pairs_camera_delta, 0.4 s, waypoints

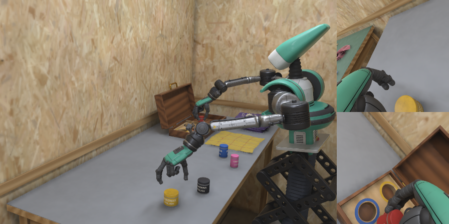R 193 37 2059, -2 97 26, -99 -5 12, 20, tips 14 27 124, 24 58 125, 7 66 125, -10 43 56, -22 42 51. L 18 249 1309, -2 96 27, 97 -5 25, 83, tips 15 2 125, 23 -96 125, 6 -96 125, -10 -40 66, -21 -40 60. Base. Camera 690, 2 -96 -26

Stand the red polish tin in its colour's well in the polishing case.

R: position x=-24 y=+9 z=+41 rotation rx=+0.0 ry=+3.6 rz=+1.1 grip=-15 thumb thumb_x=+1 thumb_y=+16 thumb_z=-4 index index_x=-1 index_y=-4 index_z=-1 middle middle_x=-1 middle_y=-11 middle_z=-5 ring ring_x=+0 ring_y=-1 ring_z=+0 little little_x=+1 little_y=+0 little_z=+0 | L: position x=-3 y=+13 z=-5 rotation rx=+0.0 ry=-0.4 rz=-0.1 grip=-1 thumb thumb_x=+0 thumb_y=+0 thumb_z=+0 index index_x=+0 index_y=+0 index_z=+0 middle middle_x=+0 middle_y=+0 middle_z=+1 ring ring_x=+0 ring_y=+1 ring_z=-1 little little_x=+0 little_y=+0 little_z=+0 | base forward=+0 left=+0 turn_left=+0.0
